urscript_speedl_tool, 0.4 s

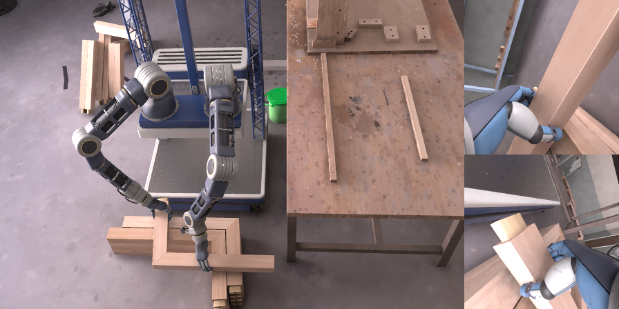R -475 1850 1271, 2 97 -24, 100 0 7, 56, tips 13 5 104, 17 73 105, 3 73 105, -10 74 102. L -256 1849 1024, 28 96 -2, 7 0 100, 56, tips 13 -7 105, 18 -75 105, 3 -76 105, -10 -76 102. Camera 2042, -6 75 66, 100 8 0

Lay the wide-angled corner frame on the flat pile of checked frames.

speedl(in_tool([0.012, 0.001, 0.047, 0.00, 0.00, 0.00]), a=5) # right
rq_move(126) # right
set_thumb([0.000, 0.000, 0.000]) # right
set_index([0.000, 0.000, 0.000]) # right
set_middle([0.000, 0.000, 0.000]) # right
set_ring([0.000, 0.000, 0.000]) # right
speedl(in_tool([0.014, 0.001, 0.048, 0.00, 0.00, 0.00]), a=5) # left
rq_move(126) # left
set_thumb([0.000, 0.000, 0.000]) # left
set_index([0.000, 0.000, 0.000]) # left
set_middle([0.000, 0.000, 0.000]) # left
set_ring([0.000, 0.000, 0.000]) # left
